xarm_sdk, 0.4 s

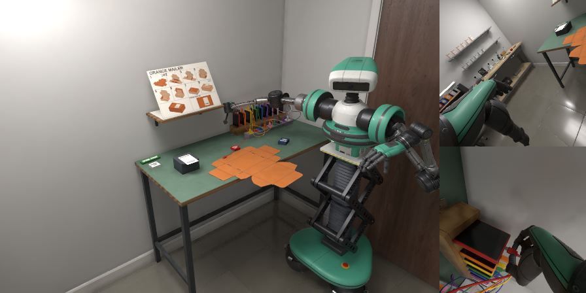R 121 -850 1030, -94 -3 -33, 4 -100 -4, 1, tips 17 36 106, 18 59 108, 7 45 63, -10 43 56, -22 42 51. L 370 342 1129, 24 -13 -96, -84 46 -27, 96, tips 15 12 123, 21 -106 124, 4 -106 125, -13 -107 122, -28 -104 102. Base. Camera 1499 896 1763, -52 -75 -42, -81 58 -4
right.set_servo_cartesian([120.6, -850.3, 1030.3, -173.3, 70.3, 8.7])
right.set_gripper_position(11)
right.move_thumb(17.5, 35.8, 105.7)
right.move_index(18.5, 59.1, 107.8)
right.move_middle(6.7, 44.8, 62.8)
right.move_ring(-10.4, 43.0, 55.7)
right.move_little(-22.2, 41.8, 50.9)
left.set_servo_cartesian([369.7, 341.8, 1128.8, -164.3, -0.2, -118.7])
left.set_gripper_position(850)
left.move_thumb(15.1, 12.0, 123.1)
left.move_index(21.1, -105.7, 124.2)
left.move_middle(4.0, -106.2, 125.3)
left.move_ring(-12.5, -106.9, 121.5)
left.move_little(-28.1, -104.4, 102.2)
base.move(0.0, 0.0, 0.0)

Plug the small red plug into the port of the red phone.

right.set_servo_cartesian([122.2, -850.2, 1028.3, -173.0, 70.4, 9.0])
right.set_gripper_position(0)
right.move_thumb(18.4, 42.8, 102.6)
right.move_index(19.5, 52.1, 103.8)
right.move_middle(6.7, 45.1, 62.5)
right.move_ring(-10.7, 42.5, 56.2)
right.move_little(-21.6, 42.1, 51.3)
left.set_servo_cartesian([369.7, 341.6, 1128.8, -164.3, -0.2, -118.7])
